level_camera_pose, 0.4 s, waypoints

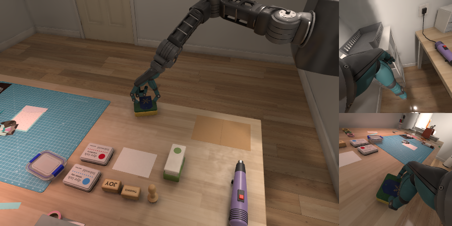R -97 579 719, 6 94 -32, -99 1 -15, 41, tips 15 8 116, 15 85 117, 6 44 73, -10 40 65. L 518 446 401, -29 96 3, 0 -3 100, 96, tips 15 12 123, 21 -106 124, 4 -106 125, -13 -107 122. Camera 622, 0 67 75, 100 0 0
R476645430506594468401501485041t500500500i500500500m500500500r500500500 L630612350471596503500497600096t500500500i500500500m500500500r500500500

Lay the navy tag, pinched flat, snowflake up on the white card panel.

R476637430506594468401501485040
